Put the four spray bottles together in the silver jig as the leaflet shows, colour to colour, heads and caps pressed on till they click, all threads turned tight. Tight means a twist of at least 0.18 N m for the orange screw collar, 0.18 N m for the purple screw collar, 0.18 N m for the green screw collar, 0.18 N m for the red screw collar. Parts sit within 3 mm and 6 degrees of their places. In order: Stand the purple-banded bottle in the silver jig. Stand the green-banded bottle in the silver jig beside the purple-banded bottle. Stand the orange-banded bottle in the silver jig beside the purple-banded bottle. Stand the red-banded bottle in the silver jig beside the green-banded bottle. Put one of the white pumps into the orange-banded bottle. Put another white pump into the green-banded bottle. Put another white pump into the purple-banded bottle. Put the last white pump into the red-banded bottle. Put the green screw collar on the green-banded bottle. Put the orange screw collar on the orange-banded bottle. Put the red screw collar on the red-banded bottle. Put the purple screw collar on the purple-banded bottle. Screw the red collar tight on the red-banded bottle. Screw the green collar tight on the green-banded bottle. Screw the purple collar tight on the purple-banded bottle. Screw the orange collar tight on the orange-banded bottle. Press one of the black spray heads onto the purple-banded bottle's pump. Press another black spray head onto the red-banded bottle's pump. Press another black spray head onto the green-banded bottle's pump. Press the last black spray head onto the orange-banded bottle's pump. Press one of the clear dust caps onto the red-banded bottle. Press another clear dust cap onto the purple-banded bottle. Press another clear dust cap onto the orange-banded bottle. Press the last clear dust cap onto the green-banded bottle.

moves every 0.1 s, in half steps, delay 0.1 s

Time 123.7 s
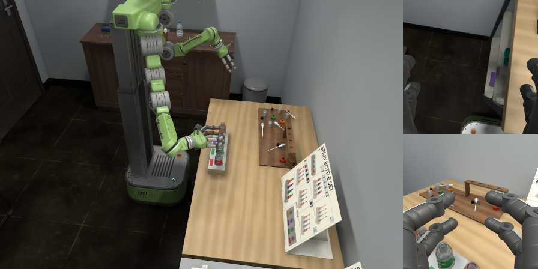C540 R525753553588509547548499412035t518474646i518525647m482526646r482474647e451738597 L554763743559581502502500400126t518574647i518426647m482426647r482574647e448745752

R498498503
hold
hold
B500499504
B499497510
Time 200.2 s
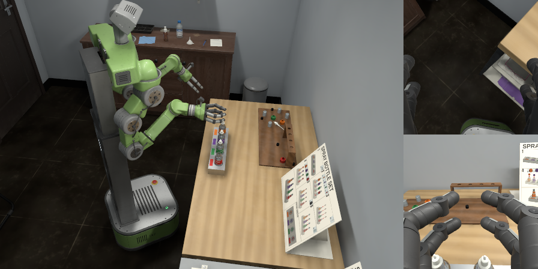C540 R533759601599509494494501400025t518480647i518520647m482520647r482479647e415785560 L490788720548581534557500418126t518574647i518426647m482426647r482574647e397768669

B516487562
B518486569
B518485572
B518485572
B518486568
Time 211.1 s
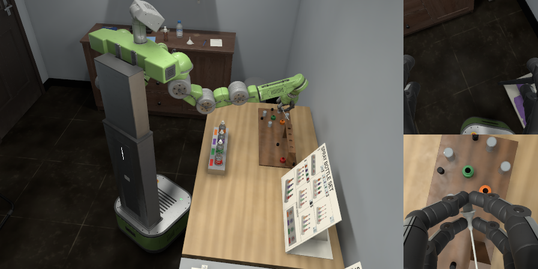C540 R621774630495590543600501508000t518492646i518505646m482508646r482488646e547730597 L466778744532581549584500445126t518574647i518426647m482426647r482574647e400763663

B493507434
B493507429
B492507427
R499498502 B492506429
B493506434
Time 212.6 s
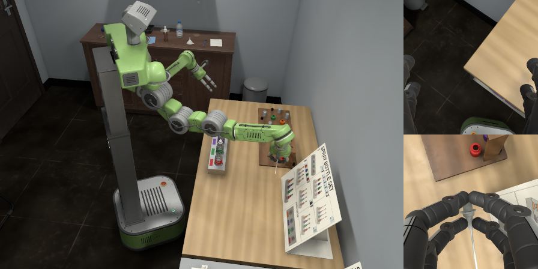C540 R593774528518590540590501456000t518492646i518505646m482508646r482488646e513729537 L517778705553581526544500410126t518574647i518426647m482426647r482574647e421763668

B503497432
Ri500497498 B503497428
B504498428
B504498430
B503498436
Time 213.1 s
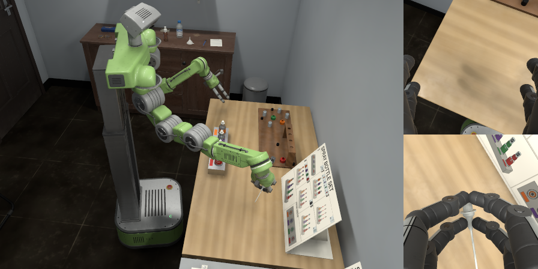C540 R566774483528590534575501434000t518492646i518505646m482508646r482488646e491729513 L539778674558581512519501402126t518574647i518426647m482426647r482574647e437763664

B502498444
B502498455
B502499469
Ri500496499 B501500483
hold
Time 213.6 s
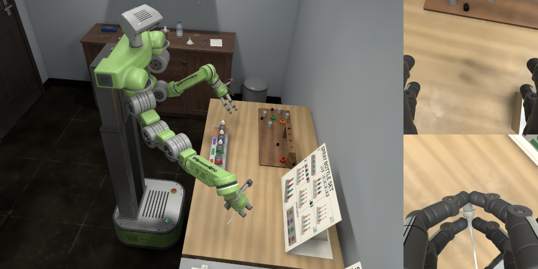C540 R542774458533590529563501422000t518492646i518505646m482508646r482488646e476729502 L549778651559581502502501400126t518574647i518426647m482426647r482574647e445763660

hold
hold
Ri500496498
hold
hold
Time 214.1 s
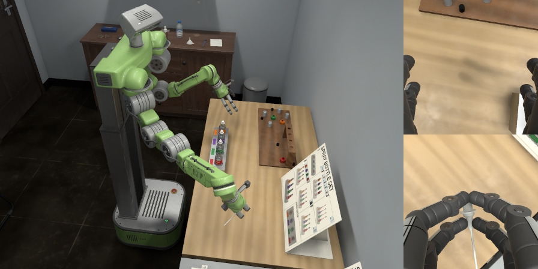C540 R542774459533590528563501422000t518492646i518505646m482508646r482488646e476729502 L549778651559581501502500400126t518574647i518426647m482426647r482574647e445763660

Rt500502499
hold
hold
hold
hold
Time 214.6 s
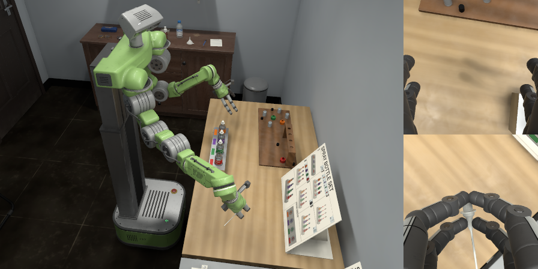C540 R542774459533590528563501422000t518492646i518505646m482508646r482488646e476729502 L549778651559581501502500400126t518574647i518426647m482426647r482574647e445763660

R511522523500520500500
R527550547500538500500
R535574564500550500500
R540586569497554501500t500502499
R538594568497554501500
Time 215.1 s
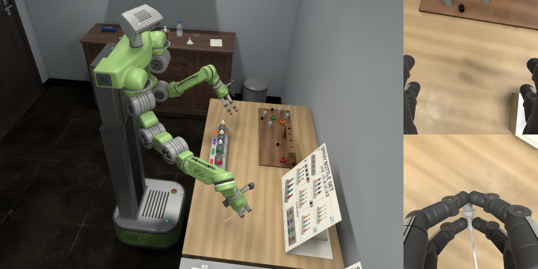C540 R550789470540590515533501405000t518492646i518505646m482508646r482488646e473747517 L549778651559581502502500400126t518574647i518426647m482426647r482574647e445763660

R532592558500548500500
R519570538501530498500
R508546517499514497500
R501530506e496522510
R498520503e501518503 Le503502499
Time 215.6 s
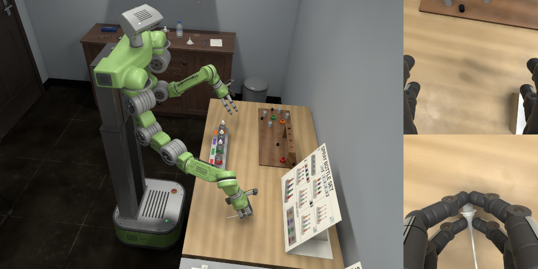C540 R555806478543590504508501400000t518492646i518505646m482508646r482488646e471760527 L549778651559581501502500400126t518574647i518426647m482426647r482574647e445764660

R498510503t500498500i500501500m500499499r500502499
R499500502500500500500t500492500i500510501m500506500r500497500
Rt500489500i500515501m500510500r500493500
Rm500510500r500492500
Ri500508500m500506500r500495500
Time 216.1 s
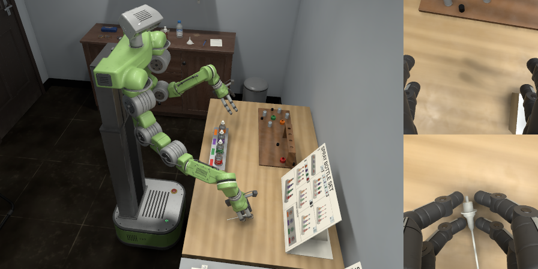C540 R555808478543590504508501400019t518481646i518517647m482517646r482483646e471761527 L549778651559581501502500400126t518574647i518426647m482426647r482574647e445764660

hold
hold
Rt500501500i500499500
Ri500499500
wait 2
R499488502 L499480502
R499476502 L499460502
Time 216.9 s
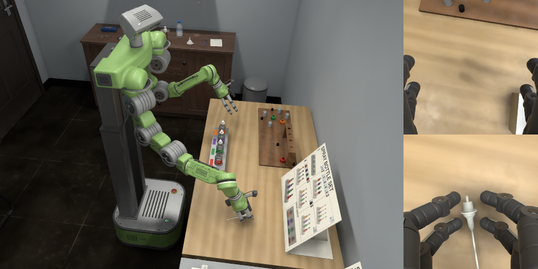C540 R555807478543590504508501400022t518481646i518519647m482519646r482481646e471761527 L549777651559581501502500400126t518574647i518426647m482426647r482574647e446764660

R501462503499500502500 L497452501
R502456504497498508500t500496500i500503500m500503500r500496500 L496456502
R516466505497490528500 L498474503
R530484509494484548500i500503500m500503500r500497500
R533494511492484551500 L502500501
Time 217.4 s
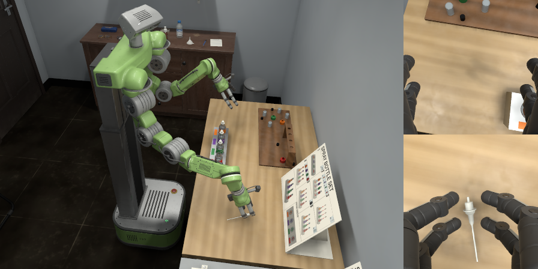C540 R557799479529596504513501401028t518478646i518521647m482521646r482478646e482748523 L549768651559581501502500400126t518574647i518426647m482426647r482574647e451763659

R527500510490486546500e593426487 Le503498499
R518498509493490534500e571446492
R506494506495494516500
R498494503498498503500
hold
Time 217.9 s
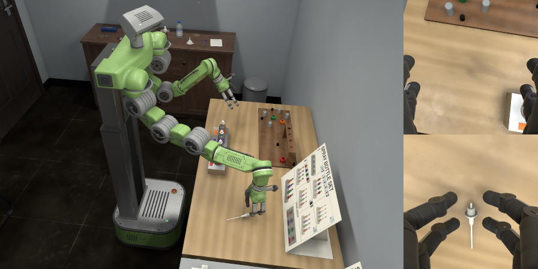C540 R562800480498600501522501402029t518477646i518522647m482522646r482478646e497736521 L549768651559581501502500400126t518574647i518426647m482426647r482574647e451764659

R496498502
hold
hold
hold
R501510503 Le496492500
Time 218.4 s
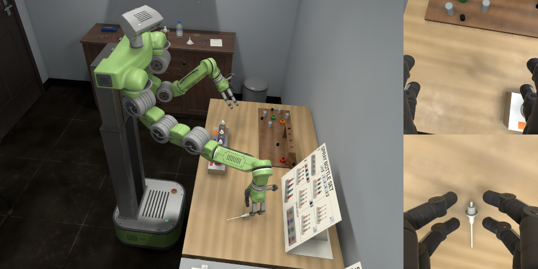C540 R562800480499600501522501402029t518477646i518522647m482522646r482478646e497736521 L549768651559581501502500400126t518574647i518426647m482426647r482574647e451764659

R501524503 L496498502
R501530503
R498532503
R499524502
R498516503
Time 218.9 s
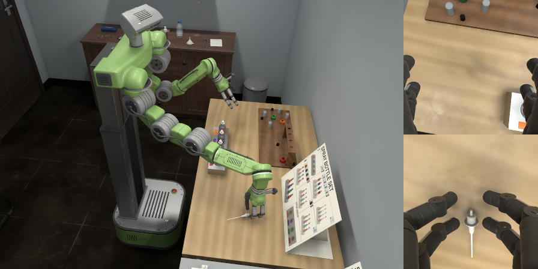C540 R562806480499600501522501402029t518477646i518522647m482522646r482478646e498737521 L549768651559581501502500400126t518574647i518426647m482426647r482574647e451763659

R498506503
hold
hold
Rt500502500i500497500m500498500r500502500
R497498501t500504500i500495500m500496500r500505500
Ri500495500m500496500
